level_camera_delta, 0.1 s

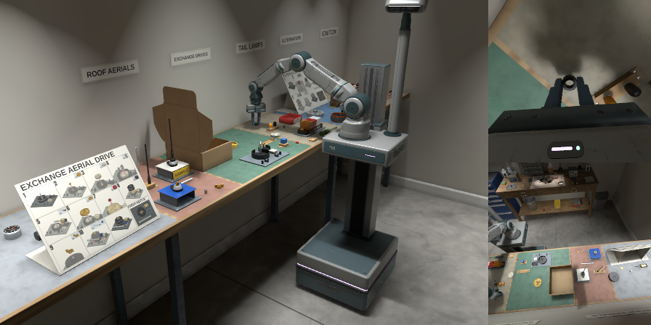R 60 746 2464, 0 100 1, 96 0 27, 24. Base. Camera 1637, -1 38 93, 100 2 0

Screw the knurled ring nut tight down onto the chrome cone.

R518456477500495500476 B500500500
